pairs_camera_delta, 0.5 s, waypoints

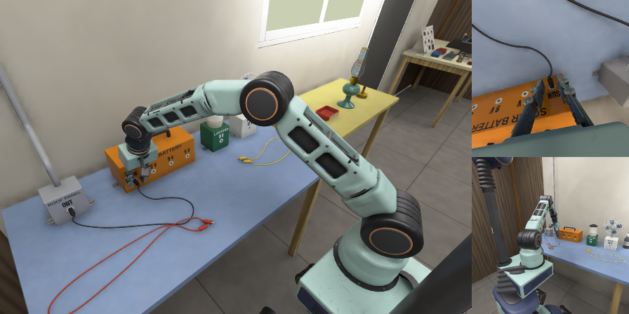R -337 77 870, -31 59 75, -72 36 -59, 31. Base. Camera 680, 6 -79 -61

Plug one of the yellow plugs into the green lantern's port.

position x=+67 y=-31 z=-8 rotation rx=+1.1 ry=-7.3 rz=-5.9 grip=-9 | base forward=+0 left=+0 turn_left=+0.0
